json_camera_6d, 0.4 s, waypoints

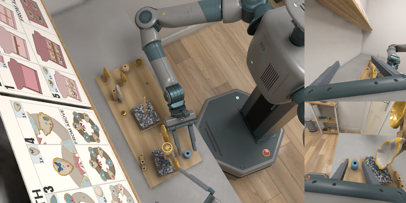R 150 208 1360, 24 92 30, -95 28 -11, 54. L 61 296 1086, -79 -53 31, 58 -81 8, 128. Base. Camera 1404, -1 -39 -92
{"right": {"position": [0.150, 0.208, 1.360], "rotation": [0.182, 0.259, -0.948, -0.954, 0.282, -0.106], "gripper": 0.054}, "left": {"position": [0.061, 0.296, 1.086], "rotation": [-0.210, -0.247, -0.946, 0.579, -0.811, 0.083], "gripper": 0.128}, "base": [0.000, 0.000, 0.000]}

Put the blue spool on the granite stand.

{"right": {"position": [0.155, 0.236, 1.387], "rotation": [0.179, 0.259, -0.949, -0.954, 0.282, -0.103], "gripper": 0.054}, "left": {"position": [0.061, 0.296, 1.086], "rotation": [-0.210, -0.247, -0.946, 0.579, -0.811, 0.084], "gripper": 0.128}, "base": [0.000, 0.000, 0.000]}
